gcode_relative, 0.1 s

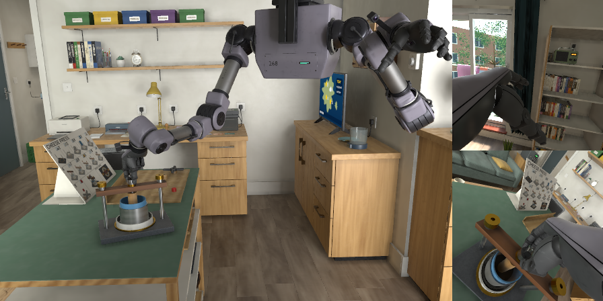R 507 -424 190, -1 -1 -100, -46 -89 1, 19, tips 12 30 124, 22 65 125, 5 63 125, -12 43 55, -28 40 51. L 566 430 598, 79 -15 -59, -46 -78 -42, 96, tips 15 12 123, 26 -105 124, 5 -106 125, -16 -106 122, -40 -102 103. Base. Camera 1455 510 607, -84 -48 -24, -49 87 -2

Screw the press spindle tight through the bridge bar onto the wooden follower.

T1 G91 G1 X0.0 Y0.0 Z0.0 A0.0 B0.0 C0.0 S6.0
T1 M100 (thumb) -4.5 -10.1 3.0
T1 M100 (index) 0.5 5.5 1.5
T1 M100 (middle) 0.0 3.5 1.0
